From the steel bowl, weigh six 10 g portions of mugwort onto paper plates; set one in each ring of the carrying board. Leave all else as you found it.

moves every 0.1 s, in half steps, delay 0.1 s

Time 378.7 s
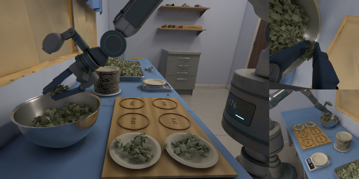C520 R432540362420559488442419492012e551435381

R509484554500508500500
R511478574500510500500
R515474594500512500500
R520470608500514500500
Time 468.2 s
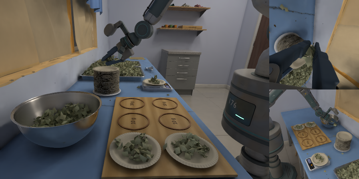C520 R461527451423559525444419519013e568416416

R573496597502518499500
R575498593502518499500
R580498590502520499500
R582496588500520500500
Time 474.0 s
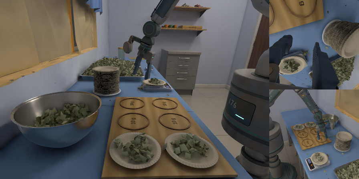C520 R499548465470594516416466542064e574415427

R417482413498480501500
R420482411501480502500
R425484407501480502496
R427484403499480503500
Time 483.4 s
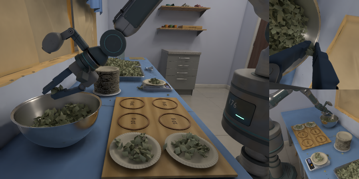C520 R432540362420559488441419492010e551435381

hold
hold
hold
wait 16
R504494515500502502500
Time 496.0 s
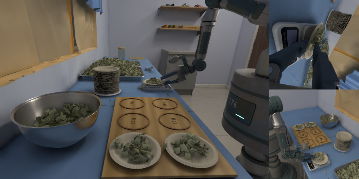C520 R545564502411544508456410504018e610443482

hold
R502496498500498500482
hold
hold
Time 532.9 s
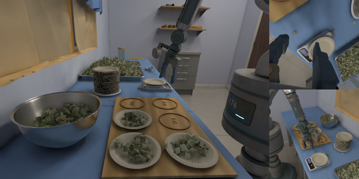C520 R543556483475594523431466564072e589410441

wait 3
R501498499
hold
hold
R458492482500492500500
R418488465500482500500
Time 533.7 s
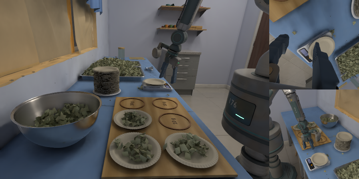C520 R543556483475594523431466564072e589410441

R390484451500478500500
R394484449500478500500
R397482444498478501500
R401482439498478501500
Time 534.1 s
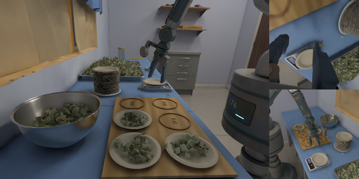C520 R522554475473594520422466553072e582412435

R402484433498480501500
R405484430501480502500
R408484428501480502500
R412484424499480503500
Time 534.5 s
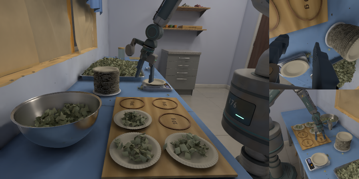C520 R502551461470594516416466542072e574414427

R415484421499480503500
R418484418499480503500
R422484415498480501500
R425484412498482501500
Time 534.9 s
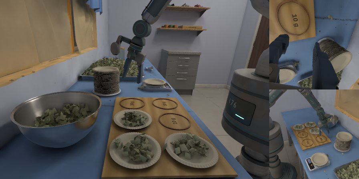C520 R485549446468594511411466530072e568417420

R428484408501482502500
R431484406501482502503
R435486403499482502500
R437484404498482500500
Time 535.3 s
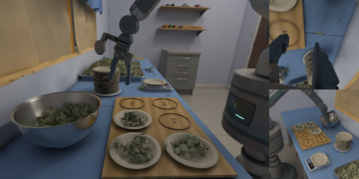C520 R471546428467594507408466519072e562421411

R441486399498482500500
R445484398500482502500
R450486396500482502500
R453486394500482502500
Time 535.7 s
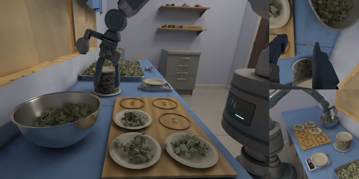C520 R459544408467594503406466507075e557425402

R454486393498484502500
R460486392498484502500
R462486391498484500500
R467488388500482500500
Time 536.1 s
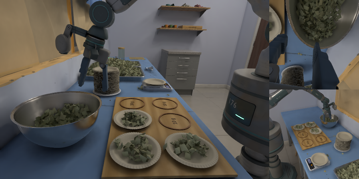C520 R450541386466594499406466497075e554430392

R469488387500482502500
R476490394498484502500
R485492432
hold
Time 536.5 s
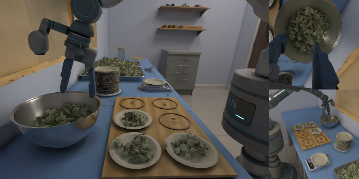C520 R444540364467594495407466486075e551436382

R502496500
hold
hold
hold
hold
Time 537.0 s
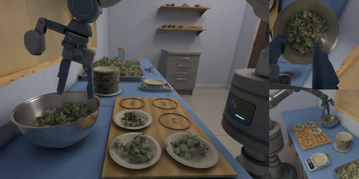C520 R444540363466594495407466486075e550437380

R501496504
hold
hold
hold
R497510504500514498500
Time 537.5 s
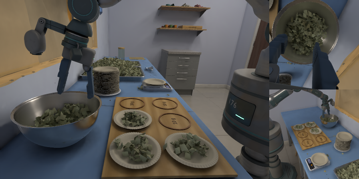C520 R444540364466594495407466486075e550437381

R491524507501530494500
R487534509501538492500
R486532509500540492500
R488530510500538494500
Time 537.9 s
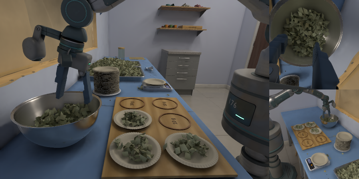C520 R441545365470595501405470505075e547443379

R489530509499538494500
R487530510499538494500
R488534509498540492500
R488546510498538492500
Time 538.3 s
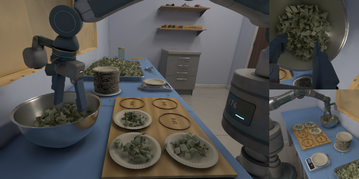C520 R438551366476597507408475531075e543455378

R490558508498536494500
R494568507498526496500
R499572503499514498500
R504572502
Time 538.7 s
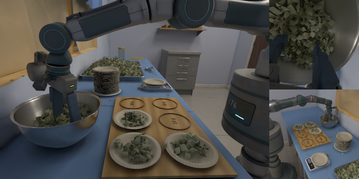C520 R436564368482598510416480550075e539476377

R504566502501500502484e502626499
R506548499501500502500e506592499
R516530495500500500469
R522508491
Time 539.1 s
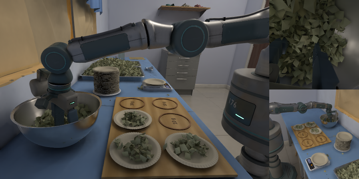C520 R435576367483598511417480551063e539496377

R525500491501500502476
R525502491
R522506491500500500482
R521506492
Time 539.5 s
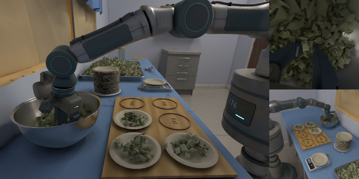C520 R439577365483598511417479551023e539483376

R521506492
R517506494
hold
hold
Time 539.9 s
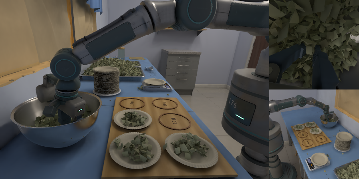C520 R442579364483598511417479551012e539478374

hold
R502480503503500505500
R500452504506500510500
R499428503508500516500
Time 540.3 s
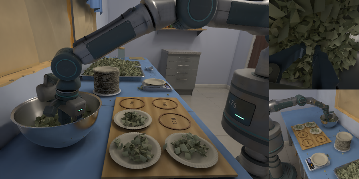C520 R442577364481597512417477551012e539476374

R499420503511500517500
R497430499506492517500
R492448498498478515500
R488462500491470517500
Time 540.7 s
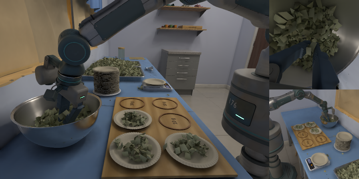C520 R441563364469594516419465546012e543459372

R488464499490466519500
R489462496492468521500
R488462496496468523500
R487464498498470526500
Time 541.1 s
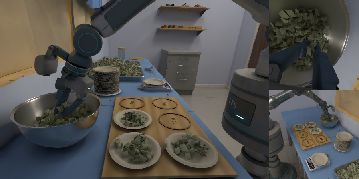C520 R439557363455589502415456530012e546448376

R487464497501472527500
R487462498502474528500
R488460498504476530500
R488462499507478530500
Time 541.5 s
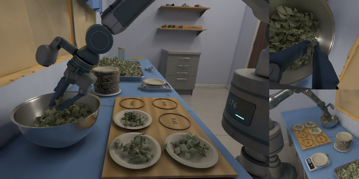C520 R436550362439579492421441513012e549440379

R488462497509478532500
R488462498514480532500
R490462498516484533500
R492468497514488525500
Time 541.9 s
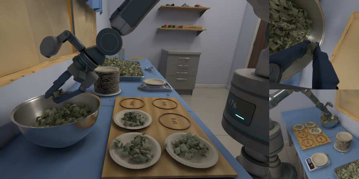C520 R433543362425565488435424497012e551436381

R498484500507494513500
hold
R502498500
hold
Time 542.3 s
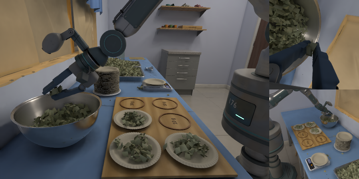C520 R432540362420559488442419491012e551435381

hold
hold
hold
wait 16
R504494515500502502500
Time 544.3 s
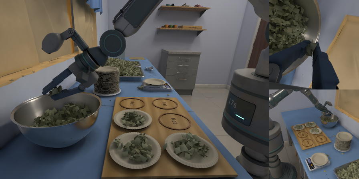C520 R432540362420559488441419491012e551435381

R506490531500504502500
R507484555500506500500
R509478574500510500500
R515474596500514500500
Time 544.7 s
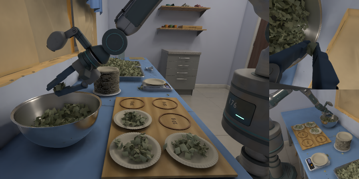C520 R432538369420559491442419493012e552434383

R520470608500514500500
R522470616500516500500
R525468615500516500500
R530470615500518500500
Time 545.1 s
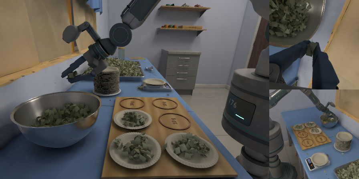C520 R436533391419559499441419499012e555428392

R533472614500518500500
R536478613500518500500
R540484614502516500500
R545488612502518500500
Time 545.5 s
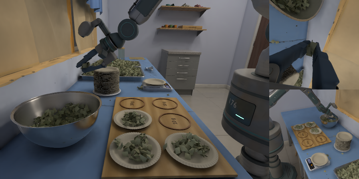C520 R442528413419559508442419507012e559422401

R548492611500518500500
R551494610500518500500
R555496610500518500500
R559498606502518500500
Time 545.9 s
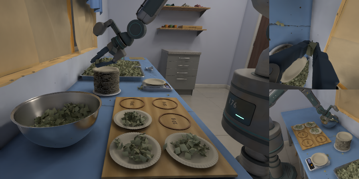C520 R451527436421559517443419513012e564418410

R560498603502520500500
R565498600501520498500
R568496598500518500500
R572496598500518500500
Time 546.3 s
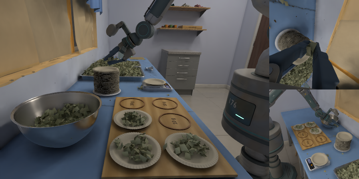C520 R463528457424559527444419520012e568416418

R575496595500520500500
R577498591502520499500
R582500588502520499500
R583504586502520499500
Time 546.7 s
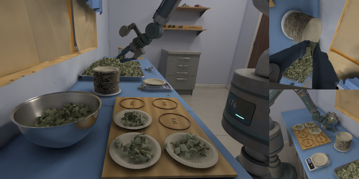C520 R478527476428559536448419527012e575413426

R586510583500520500500
R587526577500518500500
R588538572500518500500
R585552566502518499500
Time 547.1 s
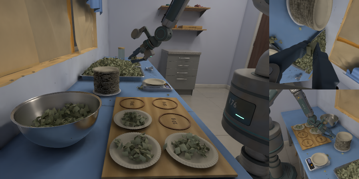C520 R495531492433559545452419534012e580413434

R583558561502518499500
R582564555502518499500
R584564553500518500500
R585564551500518500500
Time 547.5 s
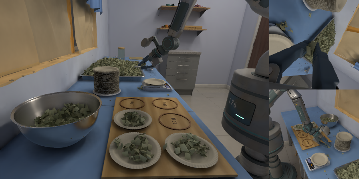C520 R511544505439559553456419539012e581418444

R584566545500516500500
R569568534501512499500
R548566522500510497500
R526548508490506488500
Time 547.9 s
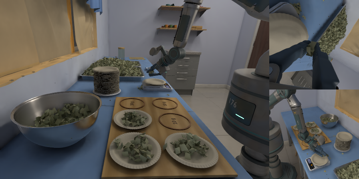C520 R526558514444559558459419543012e582427455

R513524498478502480504
R508504491472500474500
R507500493470500473520
R500496500470500473500
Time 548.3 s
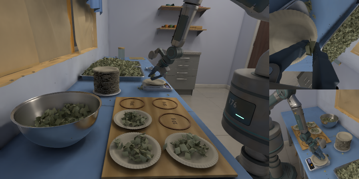C520 R528563514454574550450433554021e582428456

R492490509470500473520
R485490516469500472500
R481494518472500474510
R488496513481500483500
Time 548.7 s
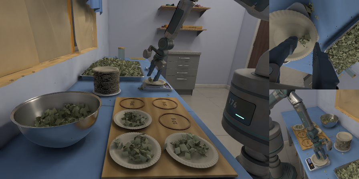C520 R526562516470590533439456566055e583426455

hold
hold
hold
hold
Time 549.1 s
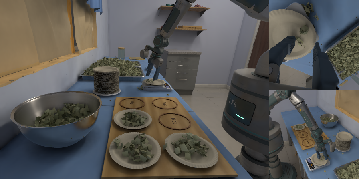C520 R525562517475593527437463568056e582428456

hold
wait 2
R501496496
hold
hold
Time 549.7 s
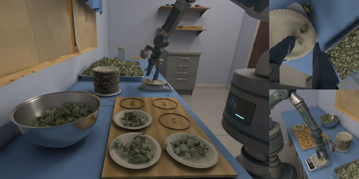C520 R525562517475593527437463568056e582428456

hold
R510472480500498500503
R521452457500498500507
R535454429499496499500
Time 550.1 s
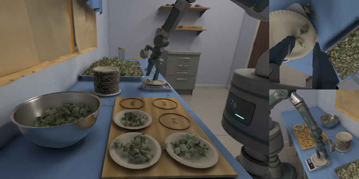C520 R525561516475593527437463568056e583427455

R546482409497494497511
R551498402497494497500
R553502401497494497505
R556500403497494497500
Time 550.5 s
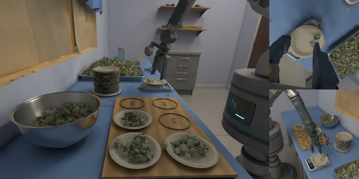C520 R533556500475593526434464566068e587416447

R554500410497494497500
R536498440
R515498472
hold
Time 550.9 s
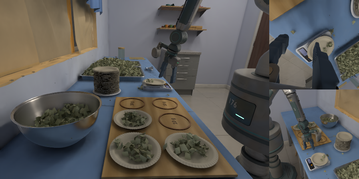C520 R543556484475594524431465564073e589410441

hold
hold
R459492483500492500500
R417486468500482500500
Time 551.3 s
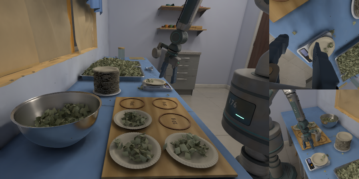C520 R543556483475594523431466564073e589410441

R392484453500478500500
R394484449500478500500
R397482443501480502500
R399482440500480503500
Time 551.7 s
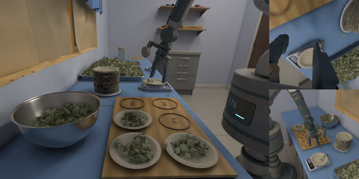C520 R525554476473594520423466555073e582412435

R402484433498480501500
R405484432498478501503
R409482428501478502500
R414484423501480502500
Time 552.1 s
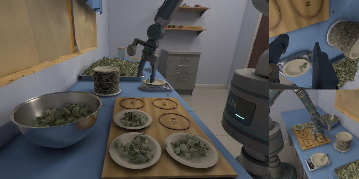C520 R505551463471594516416467544074e574414428

R416484418499482503500
R417484416498482501500
R420484416498480501500
R425486413501480502500
